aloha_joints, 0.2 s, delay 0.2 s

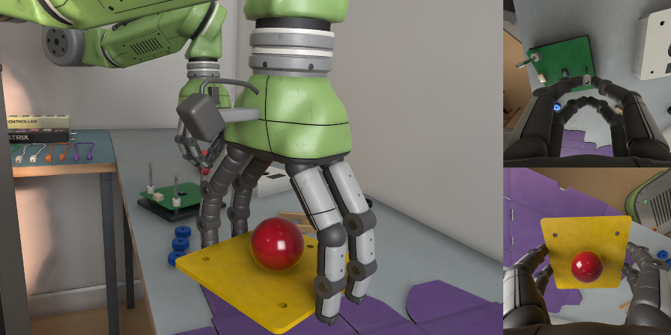R joints 6 18 30 52 136 125 -19, 588 -255 115, 0 0 -100, -85 52 0, 110, tips 19 -63 147, 18 63 147, -18 63 147, -18 -63 147. L joints -9 -32 45 92 47 -125 -82, 384 131 89, 8 -8 -99, 71 70 0, 8, tips 18 11 146, 18 -12 146, -18 -5 146, -18 6 146. Torso joints 764. Base. Camera 632 -545 270, -22 94 -26, 97 24 4
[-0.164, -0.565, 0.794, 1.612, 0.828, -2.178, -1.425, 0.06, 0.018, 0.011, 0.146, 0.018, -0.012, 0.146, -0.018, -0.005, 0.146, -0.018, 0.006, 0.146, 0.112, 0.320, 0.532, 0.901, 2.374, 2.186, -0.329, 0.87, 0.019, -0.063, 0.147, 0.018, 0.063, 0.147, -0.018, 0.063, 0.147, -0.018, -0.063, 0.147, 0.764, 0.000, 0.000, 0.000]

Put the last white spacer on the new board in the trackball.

[-0.165, -0.561, 0.782, 1.609, 0.817, -2.161, -1.435, 0.00, 0.018, 0.001, 0.141, 0.018, 0.003, 0.139, -0.018, 0.011, 0.138, -0.018, -0.009, 0.139, 0.112, 0.319, 0.533, 0.901, 2.373, 2.188, -0.330, 0.76, 0.019, -0.048, 0.149, 0.018, 0.035, 0.149, -0.018, 0.034, 0.149, -0.018, -0.032, 0.149, 0.765, 0.000, 0.000, 0.000]
